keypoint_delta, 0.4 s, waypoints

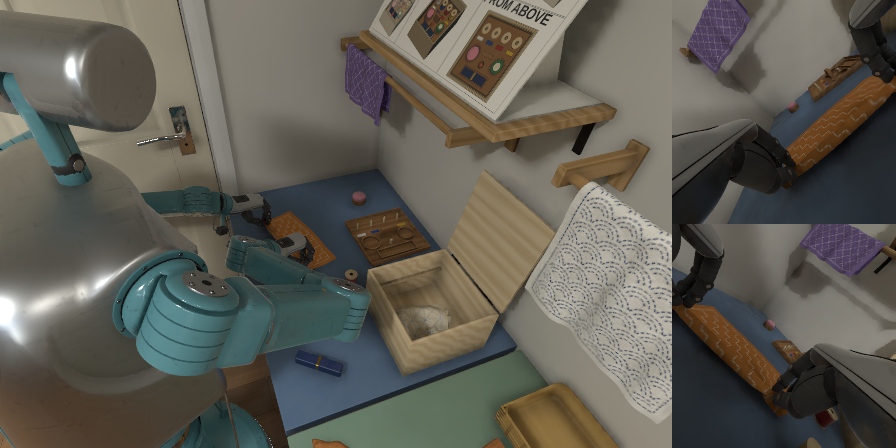R -80 779 727, 25 94 23, 71 -34 62, 0, tips 14 44 123, 21 54 125, 2 50 123. L -200 780 878, 27 94 21, -73 34 -59, 0, tips 16 -44 123, 22 -55 125, 3 -51 123. Base. Camera 807, 1 67 75, 100 -2 0

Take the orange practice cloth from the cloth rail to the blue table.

R500504496497502497503498503t505530483i497475487m503493496 L496502498500500500500500500t504470483i497525487m502507496 B500499500
